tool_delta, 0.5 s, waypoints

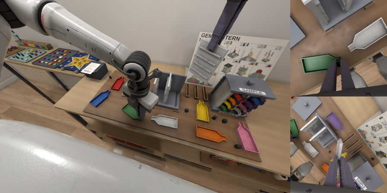R 234 145 343, 0 100 0, 89 0 45, 7. L -19 404 217, 0 100 0, 77 0 -63, 11. Base. Camera 1262, 0 78 63, 100 0 0

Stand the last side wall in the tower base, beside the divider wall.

R511440512501500582493 L500500500500500500489 B500500500
